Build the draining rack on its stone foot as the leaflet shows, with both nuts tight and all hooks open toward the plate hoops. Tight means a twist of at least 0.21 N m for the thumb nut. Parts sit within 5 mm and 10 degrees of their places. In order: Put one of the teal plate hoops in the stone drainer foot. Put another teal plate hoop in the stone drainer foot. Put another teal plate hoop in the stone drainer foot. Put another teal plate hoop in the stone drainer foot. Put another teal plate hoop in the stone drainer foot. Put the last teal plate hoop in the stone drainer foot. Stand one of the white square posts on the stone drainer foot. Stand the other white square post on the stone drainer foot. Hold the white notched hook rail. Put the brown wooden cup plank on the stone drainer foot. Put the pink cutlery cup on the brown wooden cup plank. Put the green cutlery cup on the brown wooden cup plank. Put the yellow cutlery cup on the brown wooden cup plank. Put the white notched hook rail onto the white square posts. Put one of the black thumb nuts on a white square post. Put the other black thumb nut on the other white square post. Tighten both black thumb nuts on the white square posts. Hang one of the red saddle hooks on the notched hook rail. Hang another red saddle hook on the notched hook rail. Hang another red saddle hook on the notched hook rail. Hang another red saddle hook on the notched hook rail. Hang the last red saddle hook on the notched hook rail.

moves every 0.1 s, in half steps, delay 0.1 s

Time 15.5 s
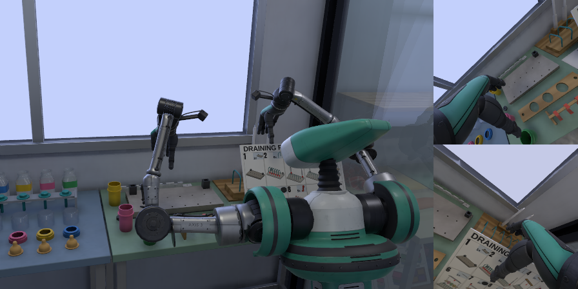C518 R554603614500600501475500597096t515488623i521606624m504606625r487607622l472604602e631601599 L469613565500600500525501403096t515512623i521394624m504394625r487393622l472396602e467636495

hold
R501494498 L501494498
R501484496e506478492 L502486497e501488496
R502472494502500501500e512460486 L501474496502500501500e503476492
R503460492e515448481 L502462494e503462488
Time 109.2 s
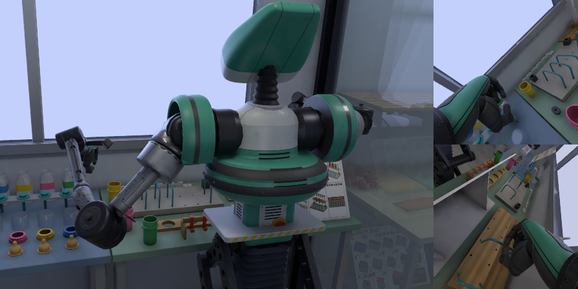C518 R576630661516599507407517469000t518537606i519553607m507545562r490542556l478542551e628579596 L406628573500595531499531405006t518468606i518437608m507457574r490460566l479461560e441622467

R398488454
R395496451
R393498451500502500500
R393498451
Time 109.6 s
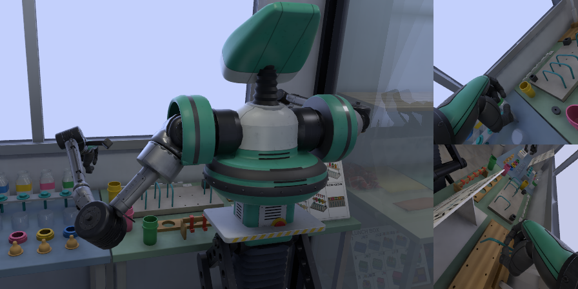C518 R554627650516599506406517470000t518537606i519553607m507545562r490542556l478542551e625578597 L406628573500595531499531405006t518468606i518437608m507457574r490460566l479461560e441623467

R394498449e461498521
R393498451e457498520
R393498451501502502500e451498522
R393498451e445500520
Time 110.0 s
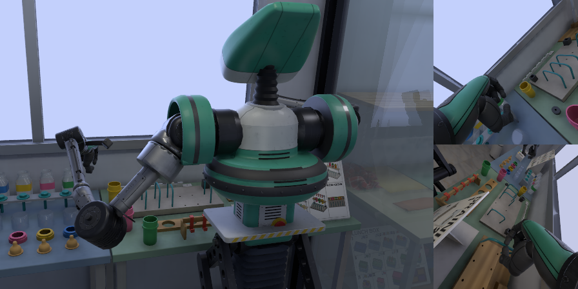C518 R529627638516599506406517471000t518537606i519553607m507545562r490542556l478542551e614578603 L406628573500595531499531405006t518468606i518437608m507457574r490460566l479461560e441622467

R395498451e439498521
R393498451499502502500e431498519
R394500449e427500516
R395500451e422498512
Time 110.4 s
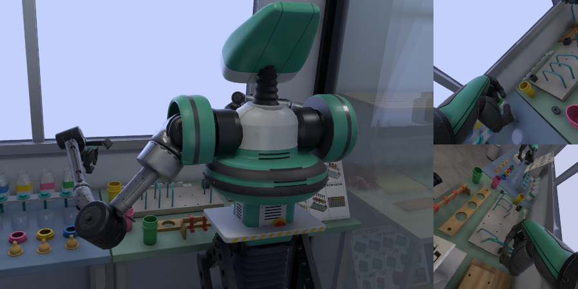C518 R506627627515599506405516472000t518537606i519553607m507545562r490542556l478542551e599577606 L406628573500595531499531405006t518468606i518437608m507457574r490460566l479461560e441622467

R399508452e421502508
R406522456501502502500e425508503
R418542459
R438562469
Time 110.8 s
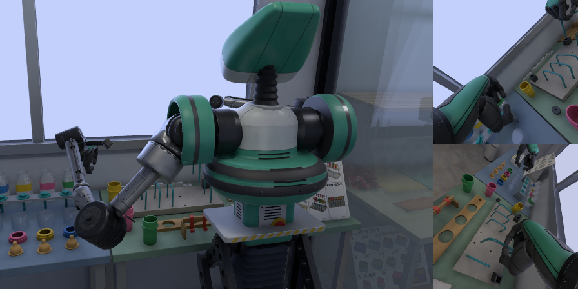C518 R488630618515599506405516473000t518537606i519553607m507545562r490542556l478542551e586578607 L405628573500595531499531405006t518468606i518437608m507457574r490460566l479461560e441622467

R454570477
R473564486
R486550492
R495532497
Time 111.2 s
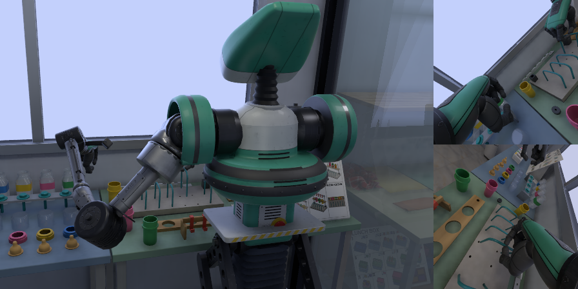C518 R479645614515599506405516473000t518537606i519553607m507545562r490542556l478542551e576586605 L406628573500595531499531405006t518468606i518437608m507457574r490460566l479461560e441622467

R498518499
R500508500
hold
hold
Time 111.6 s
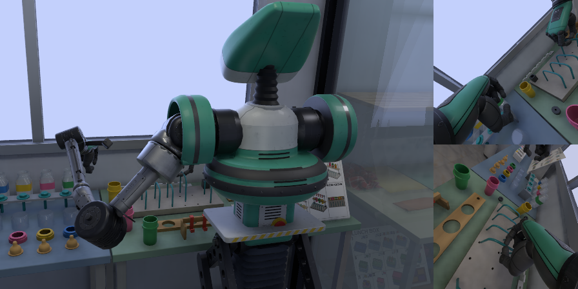C518 R479648613515599506405516473000t518537606i519553607m507545562r490542556l478542551e575587605 L406628573500595531499531405006t518468606i518437608m507457574r490460566l479461560e441622467

hold
hold
hold
hold
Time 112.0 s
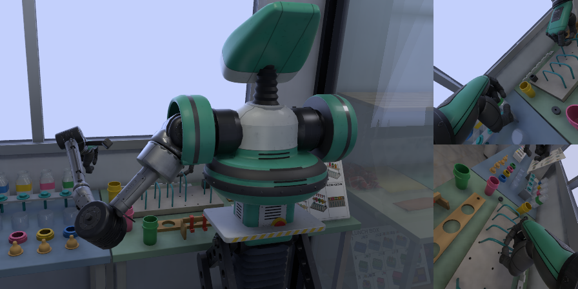C518 R479648613515599506405516473000t518537606i519553607m507545562r490542556l478542551e575587605 L406628573500595531499531405006t518468606i518437608m507457574r490460566l479461560e441622467

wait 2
R502504499502500501500
R503510497
R503512497e504498501
R501510498
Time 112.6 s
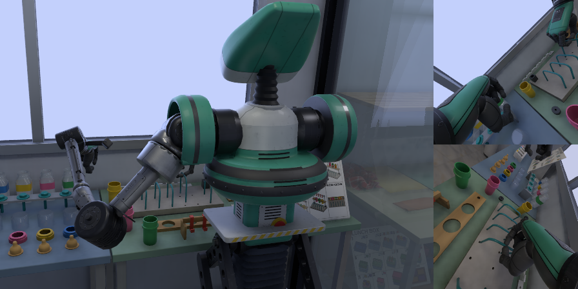C518 R479649613514599507405516473000t518537606i519553607m507545562r490542556l478542551e576587605 L406628573500595531499531405006t518468606i518437608m507457574r490460566l479461560e441623467

R500510500
R500512500
R500508500
R500506500
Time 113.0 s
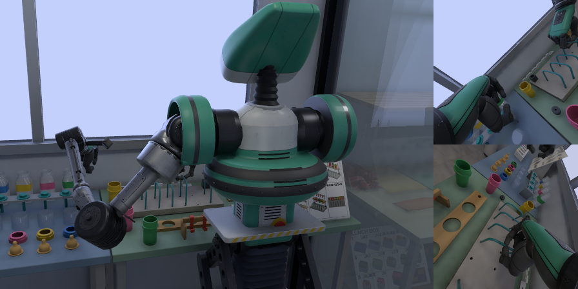C518 R479651613514599507405516473000t518537606i519553607m507545562r490542556l478542551e576588605 L406628573500595531499531405006t518468606i518437608m507457574r490460566l479461560e441623467

hold
hold
hold
R500502500
R500508500
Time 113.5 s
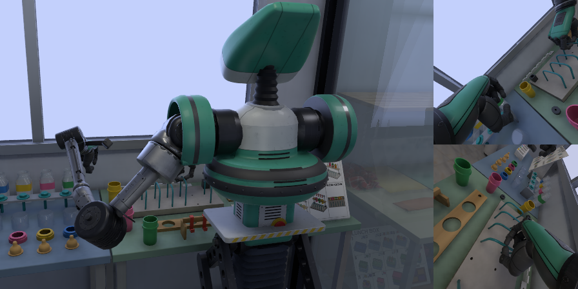C518 R479652613514599507405516473000t518537606i519553607m507545562r490542556l478542551e575588604 L406628573500595531499531405006t518468606i518437608m507457574r490460566l479461560e441623467

R501514498
R501516498
R500514500
R500512500t500503499i500496498r500501500
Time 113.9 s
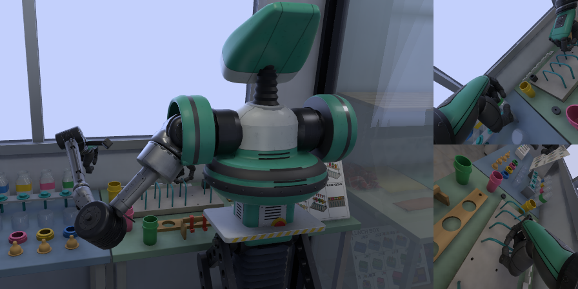C518 R479655613514599507405516473000t518537606i519553607m507545562r490542556l478542551e575590604 L406628573500595531499531405006t518468606i518437608m507457574r490460566l479461560e441623467

Rt500501499i500499499r500501500
Rt500499500i500501500r500499500
Rt500499500r500499500
Rt500498500i500502500
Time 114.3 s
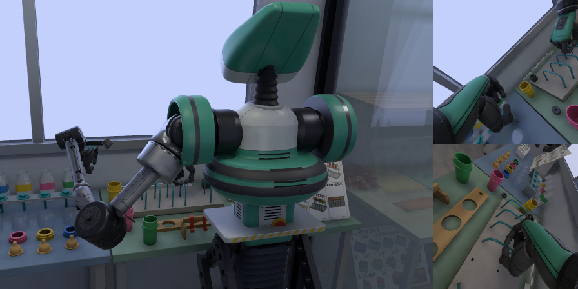C518 R479656613514599507405516473000t517535606i519554608m507545562r490542556l478542551e575590604 L406628573500595531499531405006t518468606i518437608m507457574r490460566l479461560e441623467

Rt500497501i500502500
Rt500494500i499507500m500500502r500500501l500499501
Rt500496500i499507500m500499506r500499504l500500503
Rt500499500m500498507l500499504
Rm499499507r500499507l501497504
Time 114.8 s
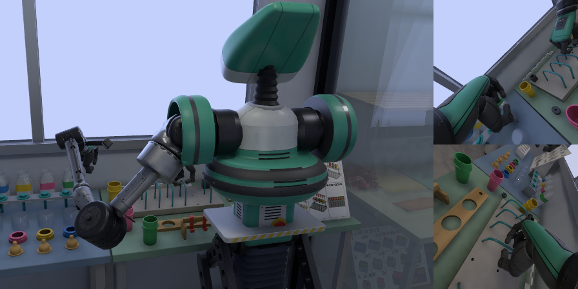C518 R479656613514599507405516473007t517530606i518560608m507544565r490541558l478541552e575590604 L406628573500595531499531405006t518468606i518437608m507457574r490460566l479461560e441623467

Rm499500506l501498504
Rt500501500r500500504l501499504
Rr500500502l500500502
Rl500500502
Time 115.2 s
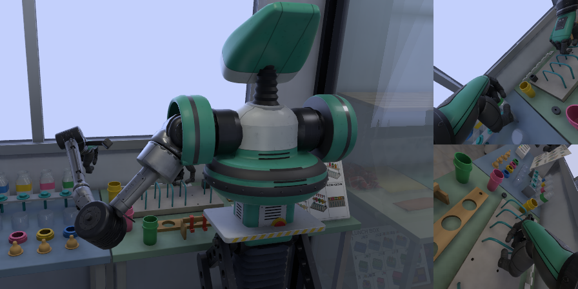C518 R479656613514599507405516473007t517531606i518563608m506543573r490540565l479539558e575590604 L406628573500595531499531405006t518468606i518437608m507457574r490460566l479461560e441623467

hold
R500498500m500500501
R500492500
R500484500
R502472501502504501500
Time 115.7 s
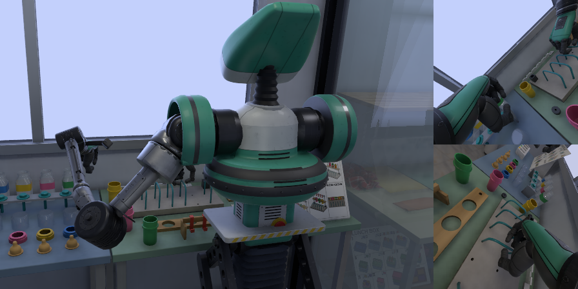C518 R479655613514599507405516473006t517531606i518563608m506543574r490540566l479539560e575590604 L406628573500595531499531405006t518468606i518437608m507457574r490460566l479461560e441623467

R508462502500508500500t500498500i500502500
R524462511500518500500
R542468520500530500500e551472510
R561482529500544500500e566474507
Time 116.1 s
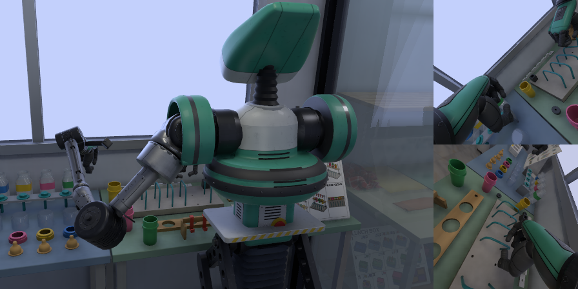C518 R482648615515599506403515483009t517530606i518564608m506543574r490540566l479539560e579587605 L405628573500595531499531405006t518468606i518437608m507457574r490460566l479461560e441623467

R574490534500552500500e576478504
R579498536498556499500e577484500
R579498536498556499500
R579498536499556498500
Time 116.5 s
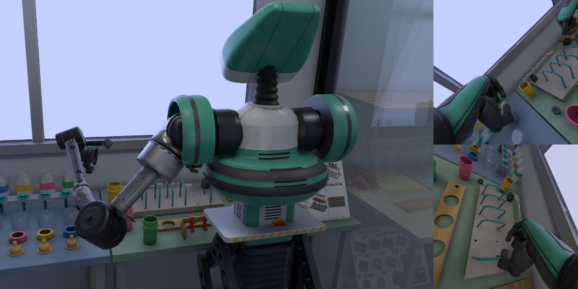C518 R498646622515599499403515520009t517530606i518565608m506543574r490540566l479539560e594582607 L406628573500595531499531405006t518468606i518437608m507457574r490460566l479461560e441622467

R581498536501556498500
R581498536501556498500
R581498536501558498500
R579496536498558499500e550490482
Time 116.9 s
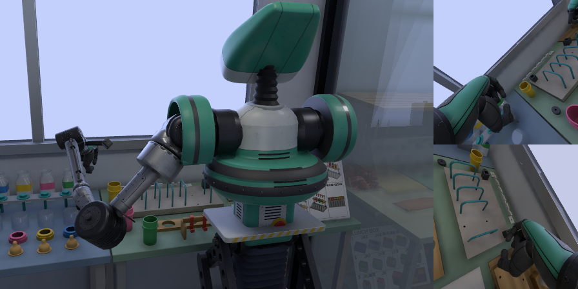C518 R515646630514599493420515558009t517530606i518565608m506543574r490540566l479539560e609581604 L406628573500595531499531405006t518468606i518437608m507457574r490460566l479461560e441623467

R579498536498556499500e546490481
R579498536501556498500e542492482
R581498536501556498500
R581498536501556498500
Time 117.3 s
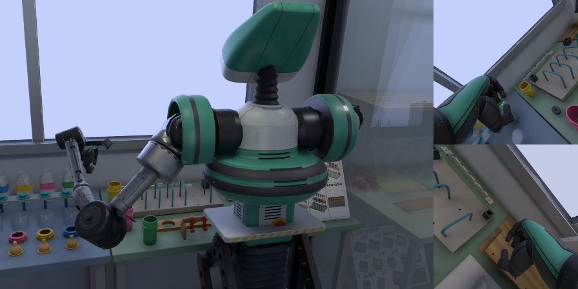C518 R534645638509599487455516588009t517530606i518565608m506543574r490540566l479539560e622579599 L406628573500595531499531405006t518468606i518437608m507457574r490460566l479461560e441623467

R581498536499556498500
R582498534499556498500
R582498534500558500500
R582498534500558500500e523492485
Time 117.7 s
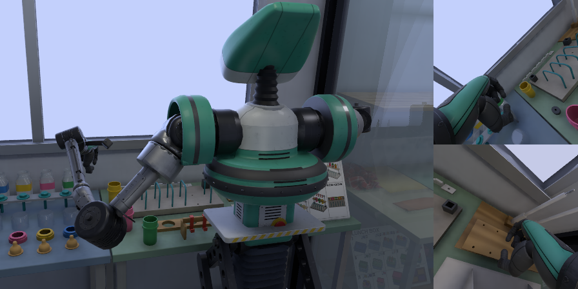C518 R549645645503599484490516598009t517530606i518565608m506543574r490540566l479539560e627579596 L406628573500595531499531405006t518468606i518437608m507457574r490460566l479461560e441623467

R582498534501556498500
R579496536501556498500
R580498534501556498500
R582498534501556498500
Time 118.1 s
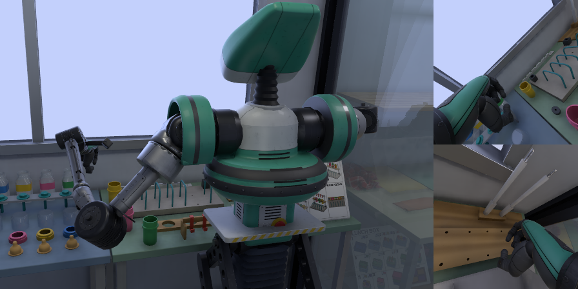C518 R566645653496599484531516593009t517530606i518565608m506543574r490540566l479539560e632578593 L406628573500595531499531405006t518468606i518437608m507457574r490460566l479461560e441623467

R582498534500556500500
R582498534500556500500e502494499
R582498534501556498500
R580496534501556498500
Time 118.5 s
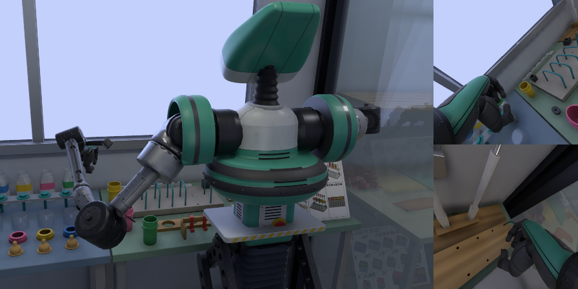C518 R583644661489599487567517573009t517530606i518565608m506543574r490540566l479539560e634578592 L406628573500595531499531405006t518468606i518437608m507457574r490460566l479461560e441623467

R579498531501556498500
R571504527500550500500
R560512524500542500500
R539520517501528498500
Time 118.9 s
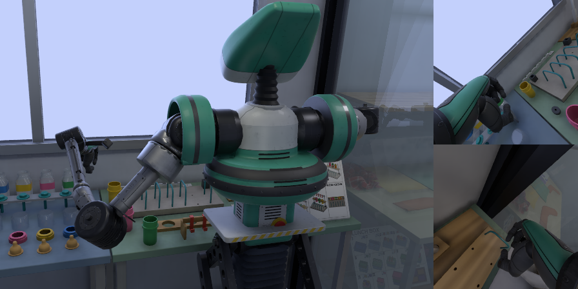C518 R600645669485598492591517538009t517530606i518565608m506543574r490540566l479539560e632579593 L406628573500595531499531405006t518468606i518437608m507457574r490460566l479461560e441622467

R522524510502516499500
R510522503
R504516501
R500508500500500500500
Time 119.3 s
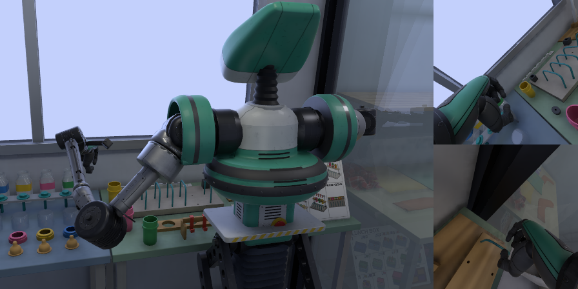C518 R603650670484599494593517532009t517530606i518565608m506543574r490540566l479539560e631580593 L406628573500595531499531405006t518468606i518437608m507457574r490460566l479461560e441622467

hold
hold
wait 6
R500504500t500501500i500499500
R500512500t500503499i500497499m500500499r500500499l500500499
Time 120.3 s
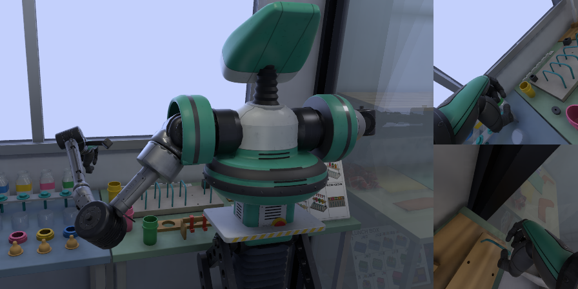C518 R603650670484599494593517532009t517530606i518565608m506543574r490540566l479539560e631581594 L406628573500595531499531405006t518468606i518437608m507457574r490460566l479461560e441622467

R498520499502500501500t500501500i500499500m500501500r499500500l501500500
R499524498t500503499i500497499m500500499r500500499l500500499
R501520498501500502500t500499500i500499500m500500501r500500501l501500500
R500512500t500502499i500497499m500500499r500500499l500500499
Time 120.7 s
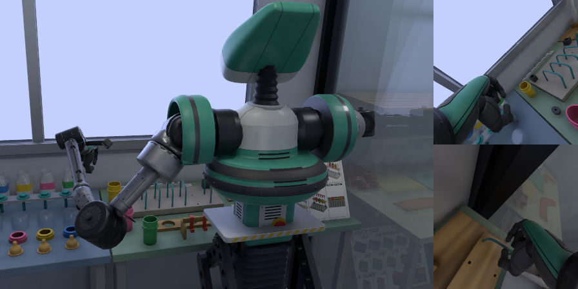C518 R603654670484599494593517532006t517532606i518562607m506543573r490540565l479539559e630582593 L406628573500595531499531405006t518468606i518437608m507457574r490460566l479461560e441622467

Rt500499501i500501501m500500501r500500501l500500501e499494502
hold
hold
Rt500502500i500497500
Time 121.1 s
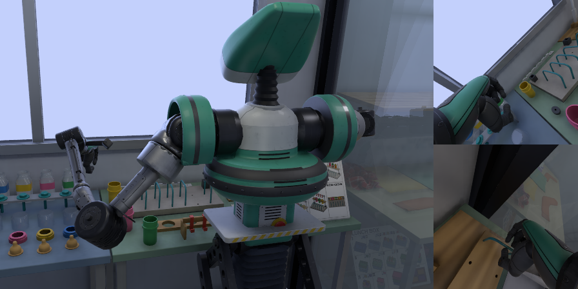C518 R603656670483598495593518532006t517532606i518563608m506543574r490540566l479539560e630582594 L406628573500595531499531405006t518468606i518437608m507457574r490460566l479461560e441623467

Rt500505500i500495500
Ri500494500
Ri501494500
Ri501494500
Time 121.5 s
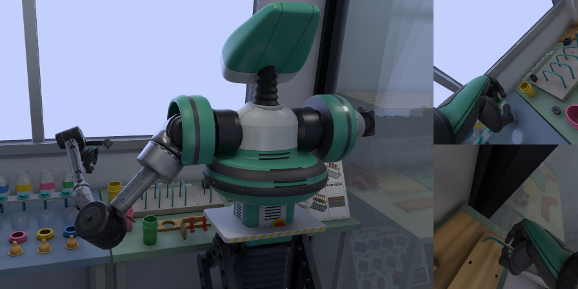C518 R603655670483598495593518532000t517536606i518559608m506543574r490540566l479539560e630582594 L406628573500595531499531405006t518468606i518437608m507457574r490460566l479461560e441623467

Rt500501500i501494499
Rt500498500i500499499
Rt500501498i500498498m500500499r500500499l500500499
Rt501504497i501496497m500500497r500500497l501500497
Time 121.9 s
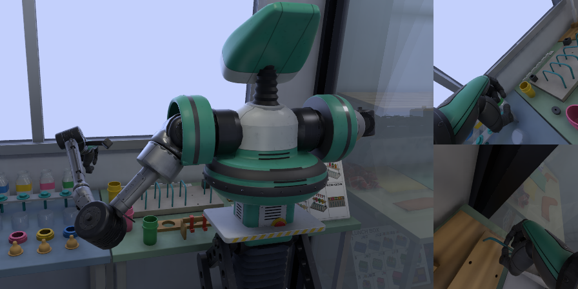C518 R603655670483598495593518532000t517535607i519554608m506543574r490540566l479539560e630582594 L406628573500595531499531405006t518468606i518437608m507457574r490460566l479461560e441623467

hold
R500500500t501505498i501495498m500500497r500500497l501501497
Rm500500497r500500497l501500497
Rm500500497r500500497l500500498
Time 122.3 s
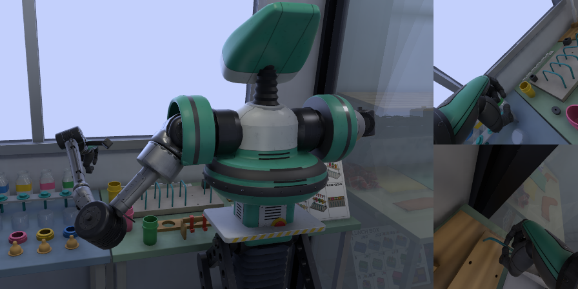C518 R603656670483598495593518532000t518536606i519553608m506543571r490540563l479540556e630582594 L406628573500595531499531405006t518468606i518437608m507457574r490460566l479461560e441623467

Rt500505498m500500497r500500497l500500498
Rm500500497r500500497l500500498
hold
R500494500m500500497r500501498l500501498
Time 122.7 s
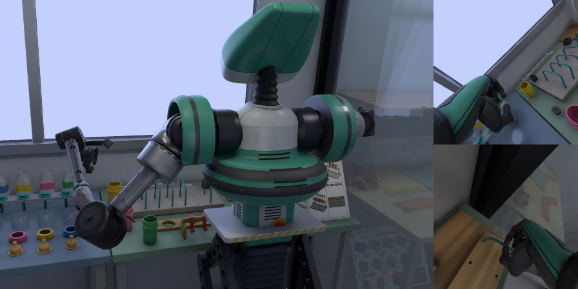C518 R603656670483598495593518532000t518536606i519553608m506543567r490540559l479540554e630582594 L406628573500595531499531405006t518468606i518437608m507457574r490460566l479461560e441623467

R500488500
R500478500
R500468500t501505498m500501498r499501499l500501499
R500456500
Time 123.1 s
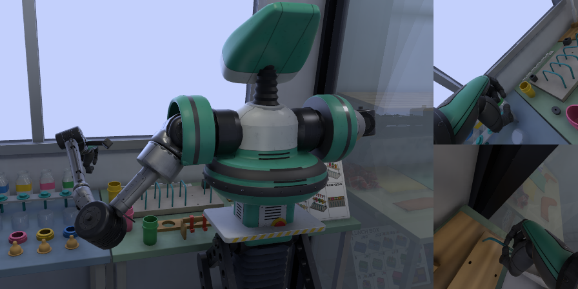C518 R603652670483598495593518532000t518537606i519553608m506543564r490541557l479541552e631580593 L406628573500595531499531405006t518468606i518437608m507457574r490460566l479461560e441623467

R500452500
R500460500i501495497m500501500r500501499
R500472500
R500486500
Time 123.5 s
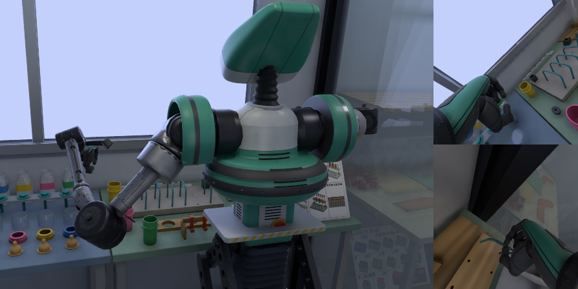C518 R603644670483598495593518532000t518537606i520553608m506545563r490542556l478541551e632578593 L406628573500595531499531405006t518468606i518437608m507457574r490460566l479461560e441623467

hold
R500498500
hold
R499498498500498500500
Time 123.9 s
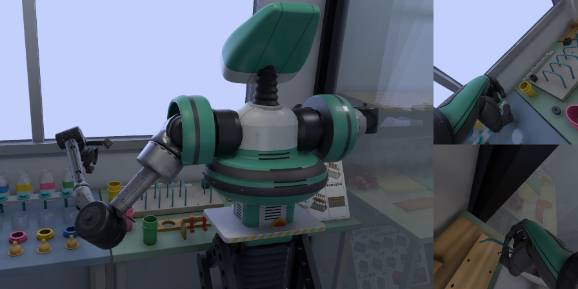C518 R603643670483598495593518532000t518537606i520553608m506545563r490542556l478541551e632578593 L406628573500595531499531405006t518468606i518437608m507457574r490460566l479461560e441623467

R491498495500492500500
R478496490501484498500
R455490482501472498500
R437486473500458500500
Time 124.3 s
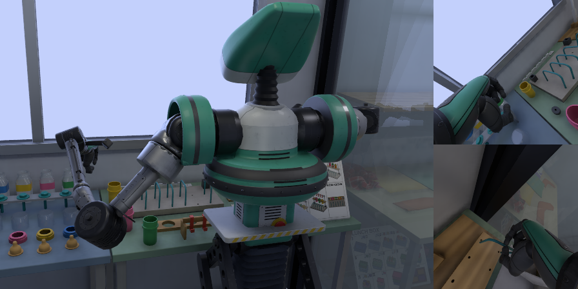C518 R600642668485599494590517540000t518537606i520553608m506545563r490542556l478541551e633578592 L406628573500595531499531405006t518468606i518437608m507457574r490460566l479461560e441623467

R422484467500448500500e508490494
R414482465500444500500e502488499
R410482464498442499500e497490503
R409484461498442499500
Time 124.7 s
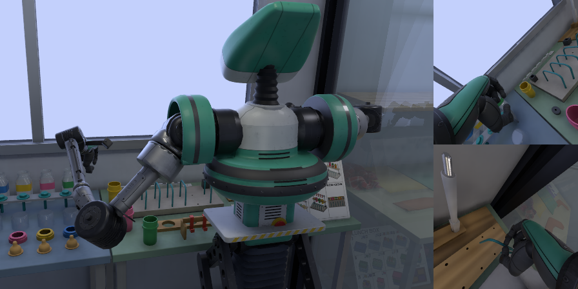C518 R583639661489599489569516571000t518537606i520553608m506545563r490542556l478541551e634576592 L406628573500595531499531405006t518468606i518437608m507457574r490460566l479461560e441622467

R409482461498442501500
R411482462498442501500
R413482462500442500500
R411482462500442500500
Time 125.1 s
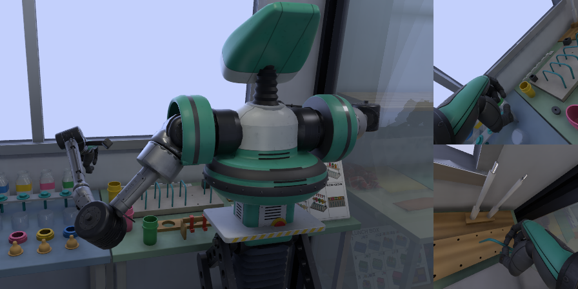C518 R564635652496599484533516593000t518537606i520553608m506545563r490542556l478541551e631576593 L406628573500595531499531405006t518468606i518437608m507457574r490460566l479461560e441623467

R409482461500442500500e477492517
R411482462498442499500e474490518
R411482462499442502500e470492519
R411484462499442502500e470496519
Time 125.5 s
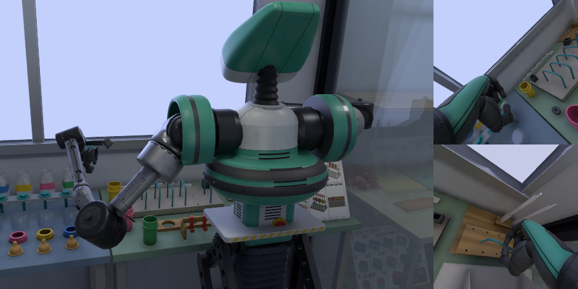C518 R548632644503599484496516599000t518537606i520553608m506545563r490542556l478541551e627574596 L406628573500595531499531405006t518468606i518437608m507457574r490460566l479461560e441622467

R411482460500442500500e463496521
R411482460500442500500e461496521
R409482459499442502500e455496521
R409482461499442502500e453496521
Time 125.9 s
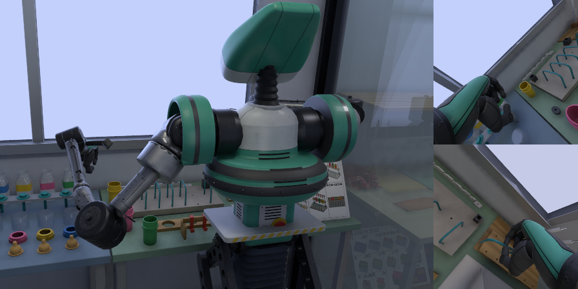C518 R527628635511599487450516585000t518537606i520553608m506545563r490542556l478541551e616573602 L406628573500595531499531405006t518468606i518437608m507457574r490460566l479461560e441622467

R411482462501442502500e445498520
R411482460501442502500e443498518
R412482458500442500500
R415484461500442500500
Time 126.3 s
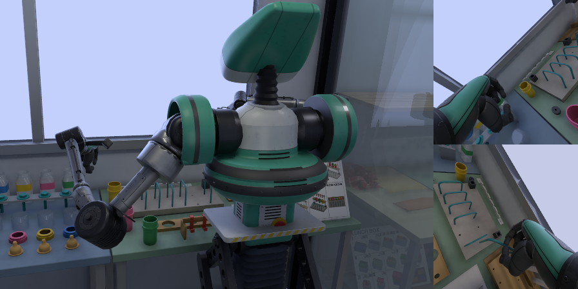C518 R508624626515599494419516556000t518537606i520553608m506545563r490542556l478541551e603572606 L406628573500595531499531405006t518468606i518437608m507457574r490460566l479461560e441622467

R423496465499442502500
R434512468501442502500
R456538478501442502500
R476562487499442502500
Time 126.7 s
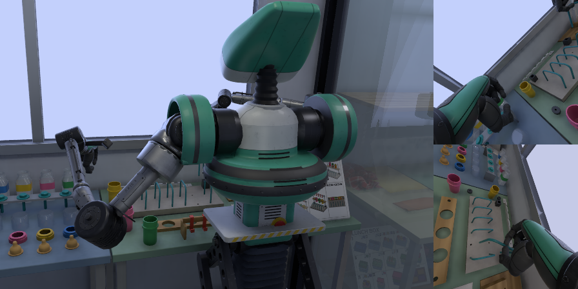C518 R492625619516599501403516517000t518537606i520553608m506545563r490542556l478541551e591576607 L405628573500595531499531405006t518468606i518437608m507457574r490460566l479461560e441622467

R493578494499448502500e484540498
R501582496501456502500
R501570498501468502500
R501554498500482500500
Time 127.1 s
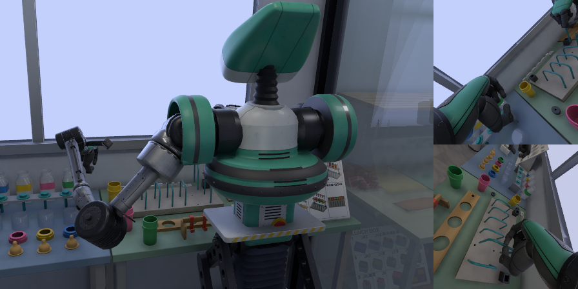C518 R491641618514599507403515482000t518537606i520553608m506545563r490542556l478541551e588585606 L406628573500595531499531405006t518468606i518437608m507457574r490460566l479461560e441622467

R502532501500492500500
R502518501
R500506500
hold
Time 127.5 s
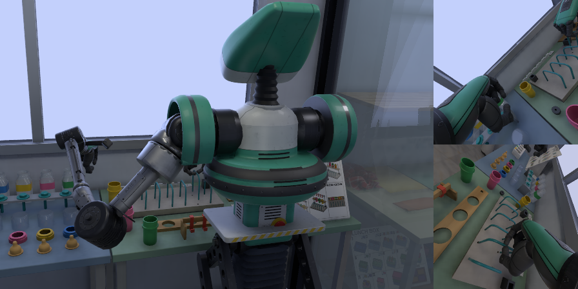C518 R491648618514599507404515476000t518537606i520553608m506545563r490542556l478541551e588587606 L406628573500595531499531405006t518468606i518437608m507457574r490460566l479461560e441622467

Rt502505498r500501499
hold
hold
hold
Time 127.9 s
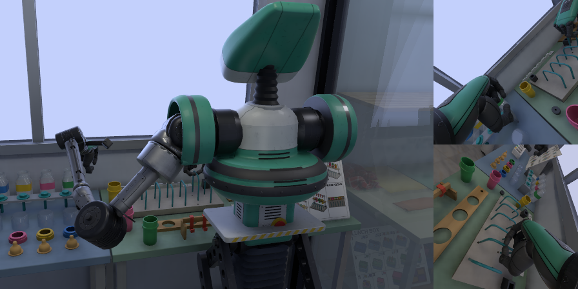C518 R491648618514599507404515476000t518537606i520553608m506545563r490543556l478541551e588587606 L406628573500595531499531405006t518468606i518437608m507457574r490460566l479461560e441622467

hold
hold
hold
R502506499502496501500
R503510497502494501500
